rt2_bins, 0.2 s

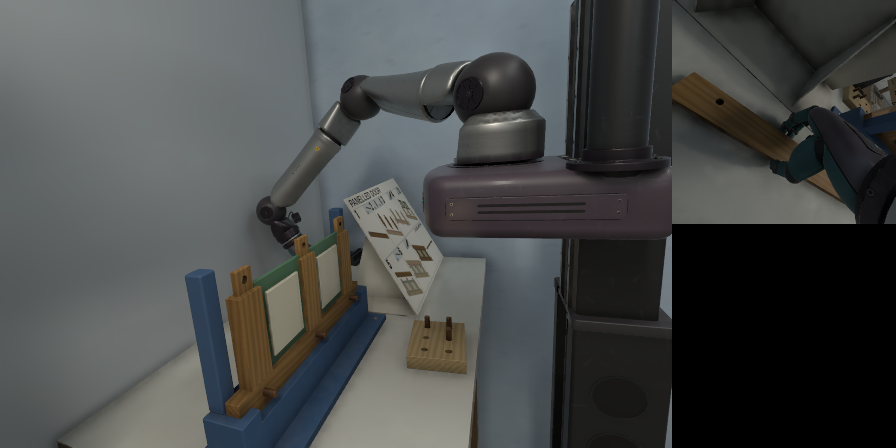R 487 -163 19, 10 1 -100, -99 -13 -10, 38, tips 15 20 124, 24 73 125, 6 73 125, -10 40 59, -21 40 53. Base. Camera 65 633 377, 39 -90 -21, -92 -38 -9

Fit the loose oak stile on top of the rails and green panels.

0 128 128 129 128 128 128 195 128 128 128 128 128 128 128 128 128 128 129 127 128 129 127 128 128 128
